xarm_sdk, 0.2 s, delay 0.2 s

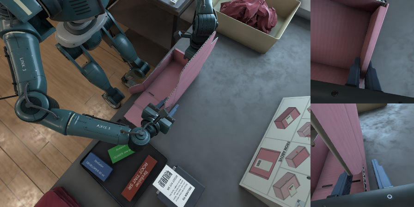R 567 -107 62, -2 90 -44, 100 1 -1, 40. L 526 117 47, 0 1 -100, -1 100 1, 10. Base. Camera 665 -313 652, -24 27 -93, 80 60 -3
right.set_servo_cartesian([566.6, -107.3, 61.6, -179.0, -64.0, 89.8])
right.set_gripper_position(306)
left.set_servo_cartesian([526.1, 117.0, 46.8, 179.7, -0.2, -179.3])
left.set_gripper_position(79)
base.move(0.0, 0.0, 0.0)

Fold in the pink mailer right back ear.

right.set_servo_cartesian([546.0, -162.5, 43.9, -184.2, -53.1, 92.7])
left.set_servo_cartesian([527.0, 117.0, 46.8, 179.7, 0.3, -179.3])
left.set_gripper_position(1)
base.move(0.1, 0.0, 0.0)
